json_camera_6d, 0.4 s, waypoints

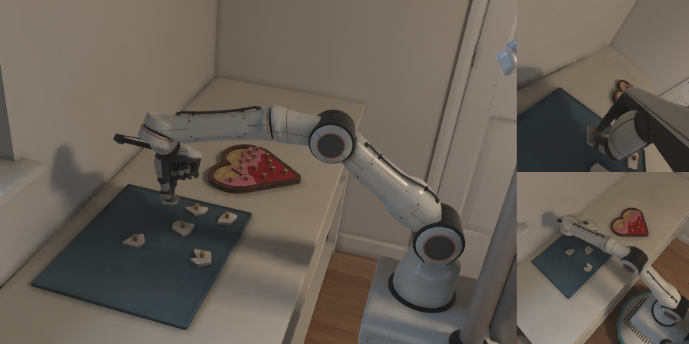R -246 53 1687, -8 86 51, 25 -47 84, 2, tips 21 47 176, 23 78 178, 9 63 92, -14 59 82, -31 59 74. Base. Camera 1775, 7 -86 -50
{"arm": {"position": [-0.246, 0.053, 1.687], "rotation": [-0.964, -0.199, 0.176, 0.252, -0.474, 0.844], "gripper": 0.002, "thumb": [0.021, 0.047, 0.176], "index": [0.023, 0.078, 0.178], "middle": [0.009, 0.063, 0.092], "ring": [-0.014, 0.059, 0.082], "little": [-0.031, 0.059, 0.074]}, "base": [0.000, 0.000, 0.000]}

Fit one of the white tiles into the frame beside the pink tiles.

{"arm": {"position": [-0.159, 0.000, 1.792], "rotation": [-0.767, -0.382, 0.516, 0.637, -0.354, 0.685], "gripper": 0.000, "thumb": [0.022, 0.054, 0.175], "index": [0.024, 0.071, 0.176], "middle": [0.009, 0.062, 0.092], "ring": [-0.015, 0.060, 0.082], "little": [-0.030, 0.058, 0.074]}, "base": [0.000, 0.000, 0.000]}
